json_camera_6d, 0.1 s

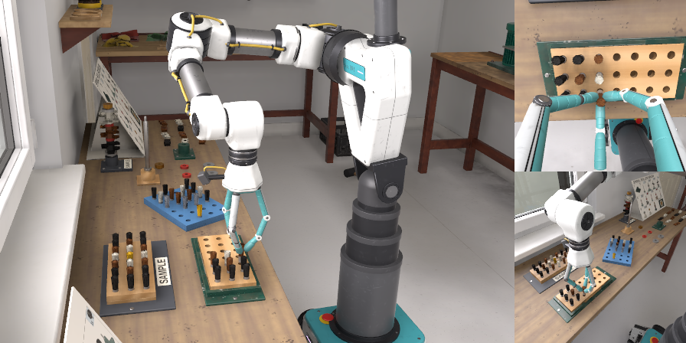R -35 167 1297, -2 93 37, 34 -34 88, 8, tips 0 -10 198, 9 6 199, -9 5 199. Base. Camera 700, 2 -93 -37
{"arm": {"position": [-0.035, 0.167, 1.297], "rotation": [-0.940, -0.146, 0.309, 0.341, -0.338, 0.877], "gripper": 0.008, "thumb": [0.000, -0.010, 0.198], "index": [0.009, 0.006, 0.199], "middle": [-0.009, 0.005, 0.199]}, "base": [0.000, 0.000, 0.000]}

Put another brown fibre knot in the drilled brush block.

{"arm": {"position": [-0.035, 0.177, 1.301], "rotation": [-0.940, -0.146, 0.310, 0.342, -0.338, 0.877], "gripper": 0.000, "thumb": [0.000, 0.000, 0.195], "index": [-0.009, -0.003, 0.191], "middle": [0.008, -0.004, 0.192]}, "base": [0.000, 0.000, 0.000]}
